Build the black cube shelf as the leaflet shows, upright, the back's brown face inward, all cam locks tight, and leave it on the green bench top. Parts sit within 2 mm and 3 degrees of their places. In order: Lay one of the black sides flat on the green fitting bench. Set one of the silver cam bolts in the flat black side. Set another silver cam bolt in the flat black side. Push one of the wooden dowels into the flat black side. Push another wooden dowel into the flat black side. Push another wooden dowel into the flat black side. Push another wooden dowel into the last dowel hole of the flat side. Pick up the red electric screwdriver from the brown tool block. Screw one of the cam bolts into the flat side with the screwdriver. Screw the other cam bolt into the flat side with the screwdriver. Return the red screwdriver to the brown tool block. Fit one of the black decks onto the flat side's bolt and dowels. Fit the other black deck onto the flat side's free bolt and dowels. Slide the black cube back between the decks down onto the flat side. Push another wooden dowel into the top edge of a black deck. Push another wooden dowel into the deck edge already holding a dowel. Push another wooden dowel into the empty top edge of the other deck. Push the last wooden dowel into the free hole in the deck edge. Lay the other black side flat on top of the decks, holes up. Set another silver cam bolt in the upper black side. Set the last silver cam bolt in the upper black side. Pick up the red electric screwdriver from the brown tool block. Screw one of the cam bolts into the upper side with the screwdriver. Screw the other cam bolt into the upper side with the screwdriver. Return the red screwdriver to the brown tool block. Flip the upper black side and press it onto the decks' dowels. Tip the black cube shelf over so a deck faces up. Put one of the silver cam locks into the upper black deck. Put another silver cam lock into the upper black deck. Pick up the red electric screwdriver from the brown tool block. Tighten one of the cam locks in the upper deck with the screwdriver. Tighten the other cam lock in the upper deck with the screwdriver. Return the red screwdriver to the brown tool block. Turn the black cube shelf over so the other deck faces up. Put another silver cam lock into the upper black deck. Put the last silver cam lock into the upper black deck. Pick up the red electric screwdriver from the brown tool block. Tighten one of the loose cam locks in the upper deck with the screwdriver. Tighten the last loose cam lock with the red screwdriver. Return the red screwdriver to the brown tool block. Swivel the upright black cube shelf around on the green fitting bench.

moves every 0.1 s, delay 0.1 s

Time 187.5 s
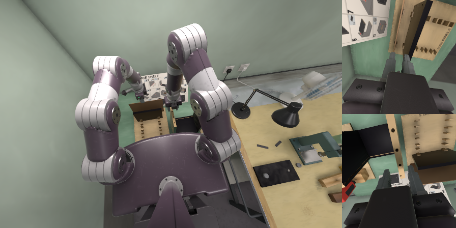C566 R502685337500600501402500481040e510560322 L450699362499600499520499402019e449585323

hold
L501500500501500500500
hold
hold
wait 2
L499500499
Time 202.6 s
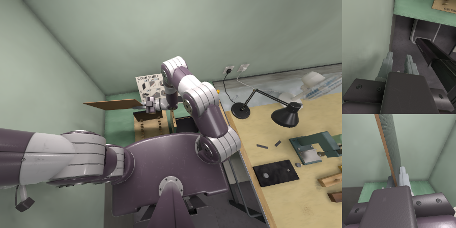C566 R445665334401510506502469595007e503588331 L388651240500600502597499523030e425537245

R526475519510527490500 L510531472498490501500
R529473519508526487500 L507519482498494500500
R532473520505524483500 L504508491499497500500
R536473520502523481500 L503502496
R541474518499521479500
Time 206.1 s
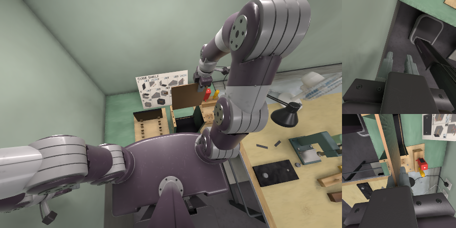C566 R537644349504600500481500598007e539536301 L391663230500600500594500535030e415541238

R500505517501500499500
R500507509
R500507502
R497504498
R495501497
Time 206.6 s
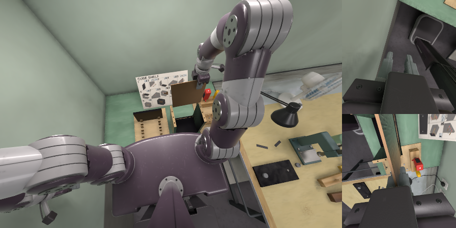C566 R537647353505600501481500598007e538538306 L391663230500600500594500535030e415541238

R495499500
hold
R498499502
R499500502
R499500503
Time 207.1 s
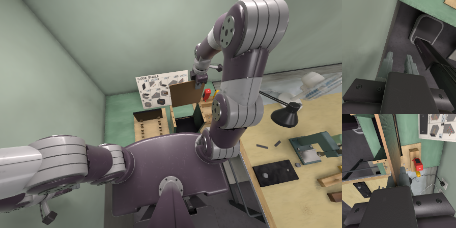C566 R535647354507600501481500598007e537539306 L391663230500600500594500535030e415541238

R499500503
R498499502
R499499502
R499499503
R500499503
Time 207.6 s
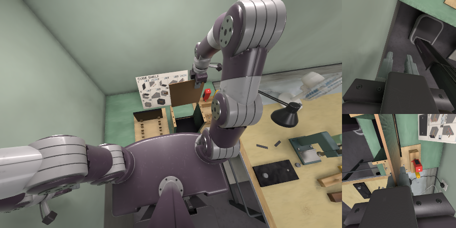C566 R535647355506600500480501598007e537539308 L391663230500600500594500535030e415541238

R500499501
R499499498
R500500495502502502500
R502500494501503503500
R502500496
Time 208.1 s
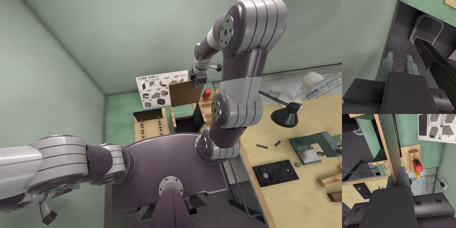C566 R535647354505600501482500598007e537539307 L391663230500600500594500535030e415541238

hold
hold
hold
hold
R499501499
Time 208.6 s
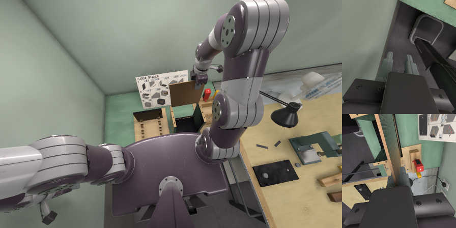C566 R535648353504600501483500599007e537539306 L391663230500600500594500535030e415541238

R499502500
R499502501
R499501502500499502500
R499501502500498502500
R499502502
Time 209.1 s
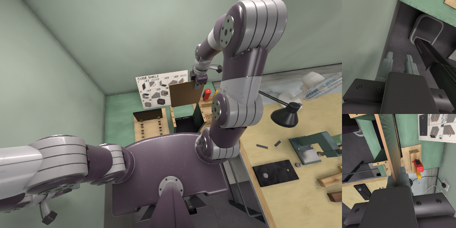C566 R535649354504600501481500598007e537539308 L391663230500600500594500535030e415541238

R499501501500499501500
R499500501500498501500
R499501502
R500501501
R500502500
